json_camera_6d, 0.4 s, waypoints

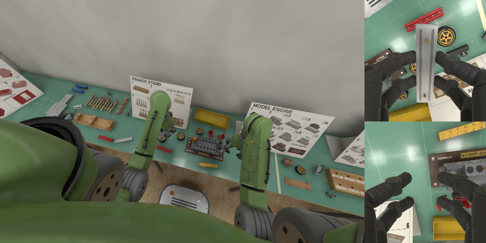R 270 149 689, 0 53 85, -94 -30 18, 32, tips 19 -24 146, 18 23 146, -18 24 146, -18 -24 146. L -88 53 735, -1 52 85, -71 -61 36, 18, tips 19 17 145, 18 -17 145, -18 -17 144, -18 17 145. Base. Camera 846, 0 -52 -86
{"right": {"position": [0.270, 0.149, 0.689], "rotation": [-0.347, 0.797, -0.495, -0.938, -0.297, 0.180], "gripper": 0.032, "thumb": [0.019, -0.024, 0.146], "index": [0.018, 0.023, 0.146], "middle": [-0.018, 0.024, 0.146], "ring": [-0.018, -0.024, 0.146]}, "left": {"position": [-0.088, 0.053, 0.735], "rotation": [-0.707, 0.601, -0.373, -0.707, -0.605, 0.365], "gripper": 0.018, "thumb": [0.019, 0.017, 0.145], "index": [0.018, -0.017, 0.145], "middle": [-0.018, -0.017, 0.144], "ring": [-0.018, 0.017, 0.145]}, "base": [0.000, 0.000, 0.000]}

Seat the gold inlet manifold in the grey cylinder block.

{"right": {"position": [0.240, 0.190, 0.699], "rotation": [0.218, 0.829, -0.514, -0.976, 0.187, -0.112], "gripper": 0.032, "thumb": [0.019, -0.024, 0.147], "index": [0.018, 0.024, 0.147], "middle": [-0.018, 0.024, 0.146], "ring": [-0.018, -0.023, 0.146]}, "left": {"position": [-0.088, 0.054, 0.732], "rotation": [-0.707, 0.602, -0.372, -0.707, -0.607, 0.363], "gripper": 0.003, "thumb": [0.019, -0.003, 0.136], "index": [0.018, 0.012, 0.130], "middle": [-0.018, 0.012, 0.131], "ring": [-0.018, -0.012, 0.131]}, "base": [0.000, 0.001, -0.001]}
